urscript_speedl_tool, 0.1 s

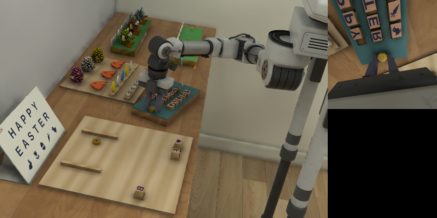R 65 812 1496, 0 100 0, 90 0 -43, 25. Base. Camera 1661, 6 48 88, 99 -13 0

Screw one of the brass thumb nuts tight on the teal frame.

speedl(in_tool([0.000, 0.000, 0.000, 0.00, 0.00, 0.32]), a=5)
rq_move(161)
set_base([0.000, 0.000, 0.00])
